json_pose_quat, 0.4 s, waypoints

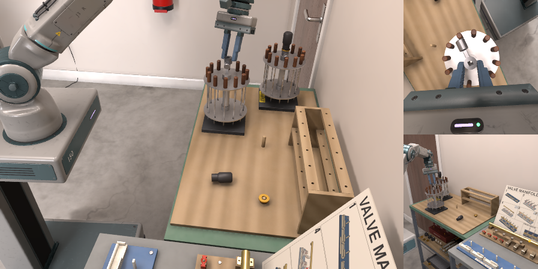R 593 224 248, -15 -31 -94, -90 43 0, 23. Camera 554 -733 691, -4 79 -61, 100 5 0
{"arm": {"position": [0.593, 0.224, 0.248], "rotation": [0.149, 0.526, -0.832, 0.092], "gripper": 0.023}}

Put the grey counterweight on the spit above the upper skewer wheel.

{"arm": {"position": [0.593, 0.224, 0.227], "rotation": [0.150, 0.520, -0.836, 0.090], "gripper": 0.000}}
